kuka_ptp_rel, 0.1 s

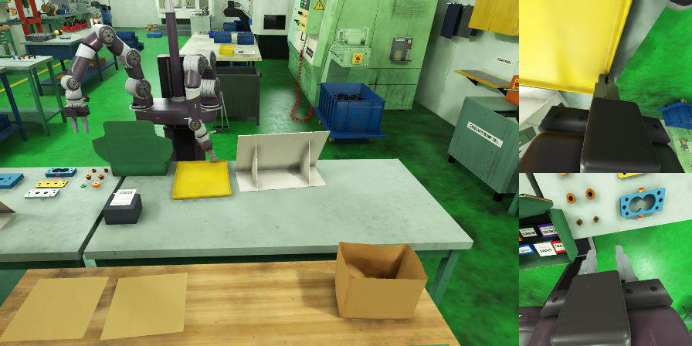R joints 42 10 22 108 4 37 -45, 324 -419 1061, 6 0 -100, 0 -100 0, 36. L joints -16 15 62 102 -68 22 -3, 288 206 876, -3 38 -93, -100 -7 0, 4. Torso joints 775. Base. Camera 1906 307 1695, -87 8 -49, 8 100 2

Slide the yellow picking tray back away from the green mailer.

L: PTP_REL {A1 0.59, A2 1.88, A3 -2.21, A4 -0.54, A5 1.34, A6 0.34, A7 -2.09}
L: GRIP(0.2)
